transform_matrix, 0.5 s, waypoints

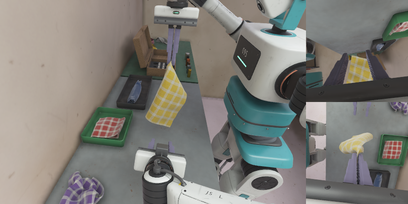R 401 50 392, 0 9 -100, 100 -5 0, 3. L 406 221 157, 1 -87 -50, 100 -2 5, 49. Base. Camera 408 623 624, 7 -81 -58, -99 -12 4
right matrix: 0.047 0.999 0.000 0.401 0.995 -0.047 0.088 0.050 0.088 -0.005 -0.996 0.392; gripper: 0.003
left matrix: 0.051 0.999 0.005 0.406 0.499 -0.021 -0.866 0.221 -0.865 0.047 -0.500 0.157; gripper: 0.049
base: 0.000 0.000 0.000

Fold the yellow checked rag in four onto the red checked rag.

right gripper: 0.005
base: 0.000 0.000 0.001
